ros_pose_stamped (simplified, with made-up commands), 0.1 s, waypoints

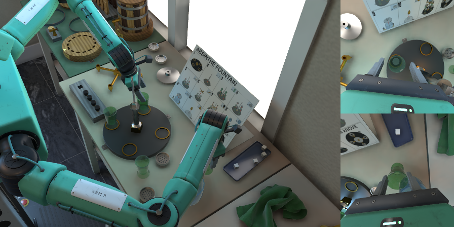R 649 -330 119, 0 0 -100, 0 -100 0, 54. L 573 71 130, 32 -16 -93, -43 -90 1, 74. Base. Camera 197 -875 1174, 31 57 -76, 89 -46 1
right_pose: {position: {x: 0.6490, y: -0.3304, z: 0.1194}, orientation: {x: -1.000, y: 0.002, z: -0.002, w: 0.000}}
right_gripper: {position: 0.0539}
left_pose: {position: {x: 0.5725, y: 0.0711, z: 0.1302}, orientation: {x: 0.959, y: -0.215, z: 0.178, w: 0.044}}
left_gripper: {position: 0.0741}
base: {forward: 0.0000, left: 0.0000, turn_left: 0.000}

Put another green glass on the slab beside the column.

right_pose: {position: {x: 0.6256, y: -0.2388, z: 0.1406}, orientation: {x: -1.000, y: 0.001, z: -0.005, w: -0.001}}
right_gripper: {position: 0.0499}
left_pose: {position: {x: 0.5641, y: 0.1188, z: 0.1600}, orientation: {x: 0.984, y: -0.135, z: 0.111, w: 0.028}}
base: {forward: -0.0002, left: 0.0000, turn_left: 0.000}
